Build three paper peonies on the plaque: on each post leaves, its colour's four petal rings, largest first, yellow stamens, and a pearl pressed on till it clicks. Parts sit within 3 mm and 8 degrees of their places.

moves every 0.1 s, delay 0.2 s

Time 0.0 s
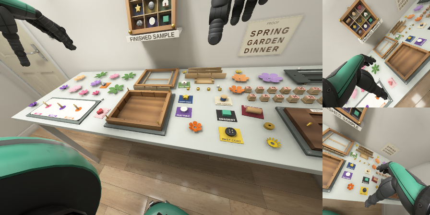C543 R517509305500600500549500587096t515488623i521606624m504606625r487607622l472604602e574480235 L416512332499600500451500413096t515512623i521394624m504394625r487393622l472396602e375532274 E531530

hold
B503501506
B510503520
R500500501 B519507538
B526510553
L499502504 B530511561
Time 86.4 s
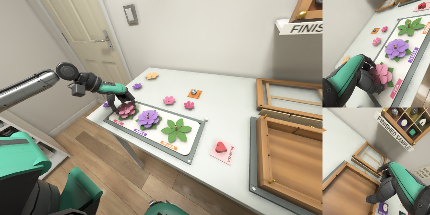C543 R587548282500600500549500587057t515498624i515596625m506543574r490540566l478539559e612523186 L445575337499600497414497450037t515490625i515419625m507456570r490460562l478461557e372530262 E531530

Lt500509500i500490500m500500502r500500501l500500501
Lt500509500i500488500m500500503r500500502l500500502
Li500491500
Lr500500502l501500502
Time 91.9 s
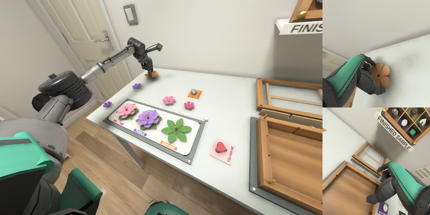C543 R587548282500600500549500587057t515498624i515596625m506543574r490540566l478539559e612522185 L469577413500600501492501400045t515496625i515415625m507456571r491460563l479460557e416536318 E531530

L516489455500520500500
L516490455499520501500
L516491454499520501500e480494487
L516492454499520500500
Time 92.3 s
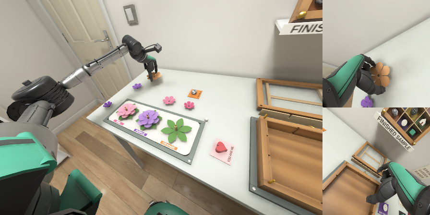C543 R587548282500600500549500587057t515498624i515596625m506543574r490540566l478539559e613523186 L475573394500600502464502407045t515496624i515415625m507456570r490459562l478460556e405535312 E531530

L515492455499520500500
L515493455499520500500
L516493455499520500500
L517494455499520500500
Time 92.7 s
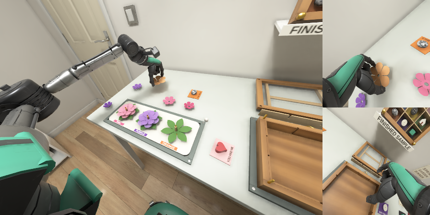C543 R587548282500600500549500587057t515498624i515596625m506543574r490540566l478539559e613523186 L482570375500600501439501421044t515495624i515415625m507456570r490459562l478460556e398534307 E531530

L516495455499520500500
L516495455499519500500
L516495455499519500500
L516497455499520500500
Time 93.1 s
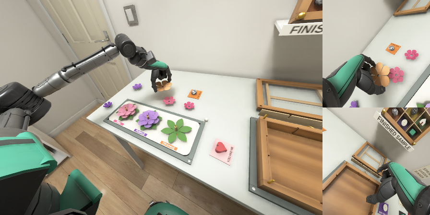C543 R587548282500600500549500587057t515498624i515596625m506543574r490540566l478539559e613523186 L489567356500600501419501441044t515495624i515415625m507456570r490459562l478460556e394533304 E531530

L516497455499520500500
L516498455499520500500
L516498455499520500500
L516499455499519500500
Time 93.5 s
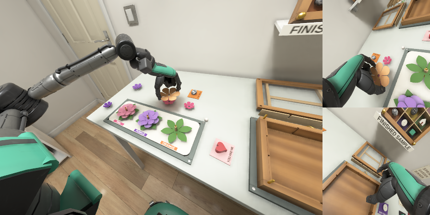C543 R587548282500600500549500587057t515498624i515596625m506543574r490540566l478539559e613523186 L496566337500600501406500467044t515495624i515415625m507456570r490459562l478460556e394533304 E531530

L515499457499518500500e507497506
L512500465500515500500
L509499475500511499500
L505500485499507500500
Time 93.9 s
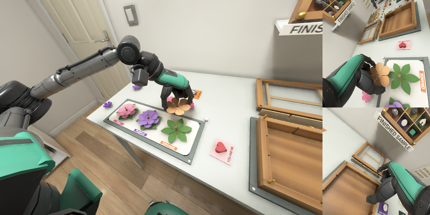C543 R587548282500600500549500587057t515498624i515596625m506543574r490540566l478539559e612523186 L502565319500600501400500492044t515495624i515416625m507456570r490459562l478460556e396532306 E531530

L502500493
L500500498499501500500
hold
hold
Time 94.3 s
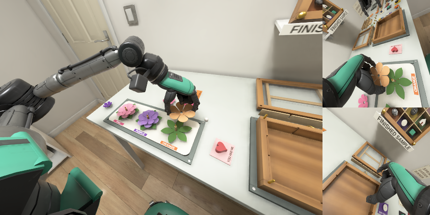C543 R587548282500600500549500587057t515498624i515596625m506543574r490540566l478539559e612523186 L504565315500600500400500499044t515495624i515416625m507456570r490459562l478460556e397532307 E531530

hold
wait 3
L494502492
L488505485
L486507484
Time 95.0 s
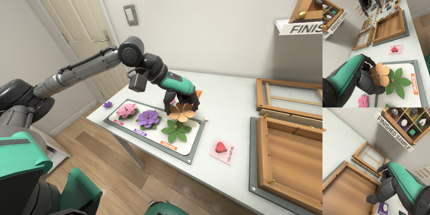C543 R587548282500600500549500587057t515498624i515596625m506543574r490540566l478539559e612523185 L503566314500600500400500498044t515495624i515416625m507456570r490459562l478460556e396532306 E531530

L488508487
L493509492
L497509496
L499509498500500500500
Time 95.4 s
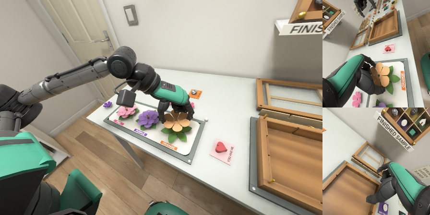C543 R587548282500600500549500587057t515498624i515596625m506543574r490540566l478539559e613523186 L498569308500600500400500498044t515495624i515416625m507456570r490459562l478460556e391532301 E531530

L499510499
L500510500
L500511500
L500511500
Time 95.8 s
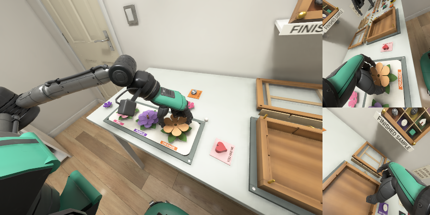C543 R587548282500600500549500587057t515498624i515596625m506543574r490540566l478539559e612523186 L498573308500600500400500498044t515495624i515416625m507456570r490459562l478460556e390533300 E531530

L500510500
L500506500
hold
hold
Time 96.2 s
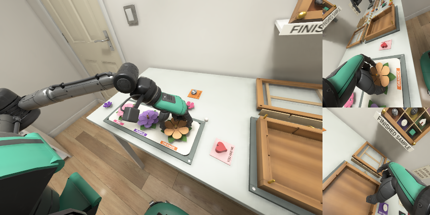C543 R587548282500600500549500587057t515498624i515596625m506543574r490540566l478539559e612523186 L498577308500600500400500498044t515495624i515416625m507456570r490459562l478460556e390534299 E531530

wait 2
Lt500499500i500500501
Lt500501500i500499500
Lt500502500i500498500
Lt500503500i500497499
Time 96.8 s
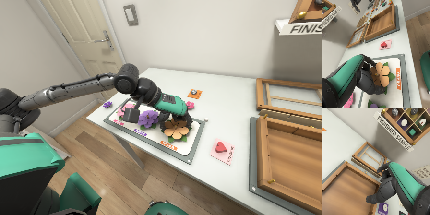C543 R587548282500600500549500587057t515498624i515596625m506543574r490540566l478539559e612523186 L498577308500600500400500498044t515495624i515415626m507456570r490459562l478460556e390534299 E531530

Lt500504500i500497500
Lt500507500i500491500m500500502r500500502l500500501
Lt500505500m500500503l500500502
Lt500502500r500500502l501501502
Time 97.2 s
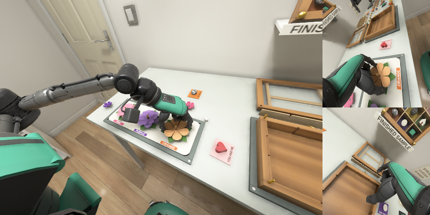C543 R587548282500600500549500587057t515498624i515596625m506543574r490540566l478539559e612523186 L498577308500600500400500498050t515499625i515412625m507456570r490459562l478460556e390534299 E531530

Lm500500502r500500502l501501502
L500495500
L500488500l500500501
L504481502r500501501
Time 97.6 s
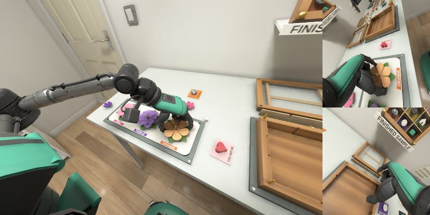C543 R587548282500600500549500587057t515498624i515596625m506543574r490540566l478539559e612523186 L498577308500600500400500498056t515502625i515405626m507457573r490459565l479461559e390534299 E531530

L511477506m500500501
L520477512
L529481517
L530487517e532499525
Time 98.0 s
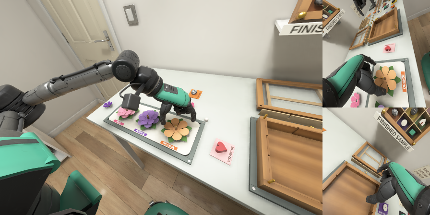C543 R587548282500600500549500587057t515498624i515596625m506543574r490540566l478539559e613523186 L502568311500600500400500498056t515502625i515405626m507457574r490460566l478461559e395533305 E531530

L524492514e523496517
L514495508e514497509
L506497503
hold
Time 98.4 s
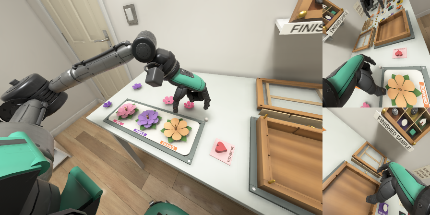C543 R587548282500600500549500587057t515498624i515596625m506543574r490540566l478539559e612522185 L512564317500600500400500499056t515502625i515405626m507457574r490460566l478461559e406532313 E531530

hold
hold
B500499500
B500494500
B500487500
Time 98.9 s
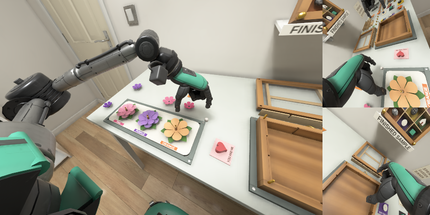C543 R587548282500600500549500587057t515498624i515596625m506543574r490540566l478539559e613523185 L513564317500600500400500498056t515502625i515405626m507457574r490460566l478461559e406533313 E531530

B500481500
B500474500
B500468500
B501462500
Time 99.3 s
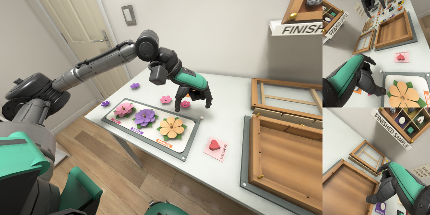C543 R587548282500600500549500587057t515498624i515596625m506543574r490540566l478539559e613523185 L513564317500600500400500498056t515502625i515405626m507457574r490460566l478461559e406533313 E531530

B501457500
B501452500
B500447499
B500443499
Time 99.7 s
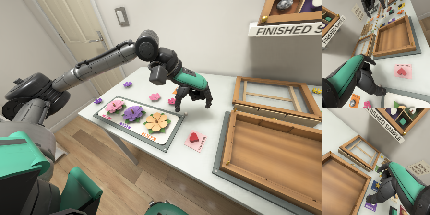C543 R587548282500600500549500587057t515498624i515596625m506543574r490540566l478539559e613523185 L513564317500600500400500498056t515502625i515405626m507457574r490460566l478461559e406533313 E531530

B500440500
B501437500
B501434500
B501432500
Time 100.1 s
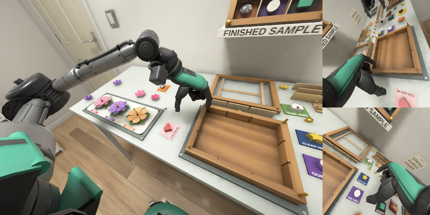C543 R587548282500600500549500587057t515498624i515596625m506543574r490540566l478539559e613523186 L513564317500600500400500498056t515502625i515405626m507457574r490460566l478461559e406533313 E531530

B500431500
B500430499
B501430499
B501431500
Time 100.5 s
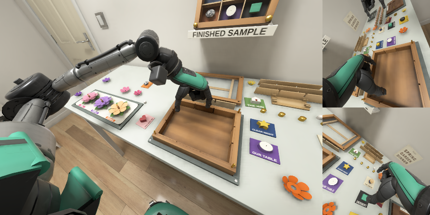C543 R587548282500600500549500587057t515498624i515596625m506543574r490540566l478539559e612523186 L513564317500600500400500498056t515502625i515405626m507457574r490460566l478461559e406533313 E531530

B501433500
B500435500
B500438499
B500441500
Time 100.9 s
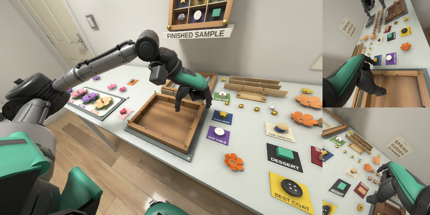C543 R587548282500600500549500587057t515498624i515596625m506543574r490540566l478539559e612523185 L513564317500600500400500498056t515502625i515405626m507457574r490460566l478461559e406533313 E531530

B501444500
B501448500
B501454499
B500459500
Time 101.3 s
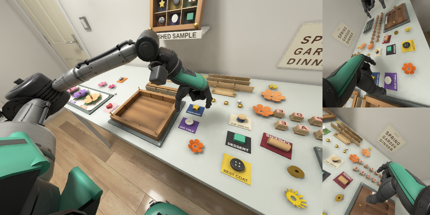C543 R587548282500600500549500587057t515498624i515596625m506543574r490540566l478539559e612523186 L513564317500600500400500498056t515502625i515405626m507457574r490460566l478461559e406533313 E531530

B500464500
B500470500
B500477500
B500483500
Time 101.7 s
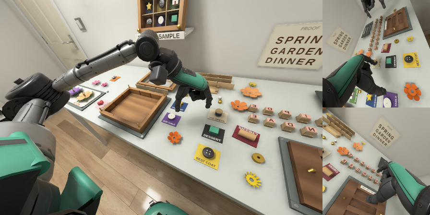C543 R587548282500600500550500587057t515498624i515596625m506543574r490540566l478539559e612523186 L513564317500600500400500498056t515502625i515405626m507457574r490460566l478461559e406533314 E531530

B500490500
hold
hold
L500500501
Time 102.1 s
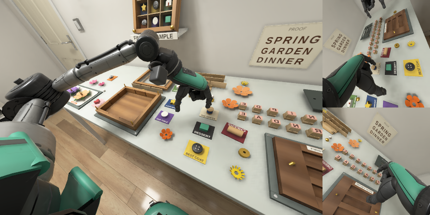C543 R587548282500600500549500587057t515498624i515596625m506543574r490540566l478539559e612523186 L513564317500600500400500498056t515502625i515405626m507457574r490460566l478461559e406533313 E531530

L510499506500496500500t500496500i500504500
L521498511500492500500
L532499517500487500500t500496500i500504500
L539500522500484500500t500499500i499500500
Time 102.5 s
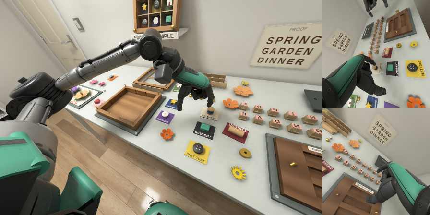C543 R587548282500600500549500587057t515498624i515596625m506543574r490540566l478539559e613523186 L517564320500600500400500493052t515499625i515408626m507457574r490460566l478461559e410533316 E531530

L542501524500483500500t500497500i500503500m500500499r500500499l501500499
L543502525500482500500t500499500i500502500m499500500r500499500l501500500e544495513
L544503525501482499500t500498500e544494510
L544505525501482499500t500497500i500502500m500500498r500500499l500500499
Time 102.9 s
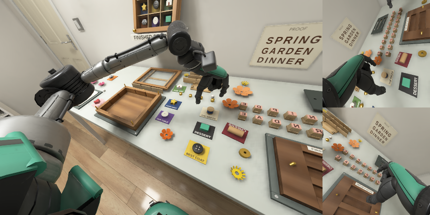C543 R587548282500600500549500587057t515498624i515596625m506543574r490540566l478539559e613523186 L534564329499600499405499469048t515497625i515411626m506457574r490460565l479461559e428532322 E531530

L544507525501482499500t500499500i500501500m501500500r500501500l500500501
L544509525501482500500t500498500i500503500m500500499r500500499l500500499
L543510524501482500500t500501500i500499500m500500501r500500501l500500501
L543511524501482499500
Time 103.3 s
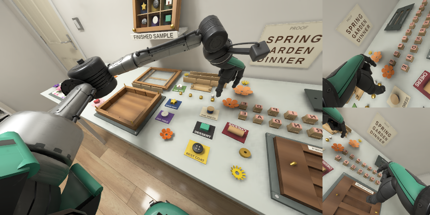C543 R587547281500600500549500587057t515498624i515596625m506543574r490540566l478539559e612522186 L553567340500600499416499446045t515495625i515412626m507457573r490460565l479461559e448531324 E531530

L541513524501483499500m500500501e549499490
L539513522500484500500e548499485
L530510517501488500500e539500486
L520508511501492499500e526501489
